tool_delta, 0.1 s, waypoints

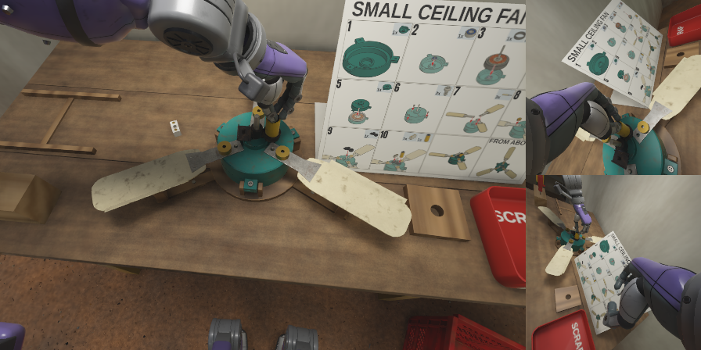R 440 147 164, 1 100 0, -60 0 80, 16, tips 17 25 106, 17 69 108, 6 44 74, -10 40 66. L 22 316 291, -5 100 2, -77 -3 -63, 1, tips 17 -40 123, 23 -56 125, 7 -55 124, -10 -40 66. Base. Head 6 61. Camera 470, 0 88 48, 100 0 0

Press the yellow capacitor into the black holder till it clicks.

R499501500500501499501t501499501i500501501m500500499r500500500 L498502513500501500503t498500500i500501499m500499501r500500499 B500500500 E505497
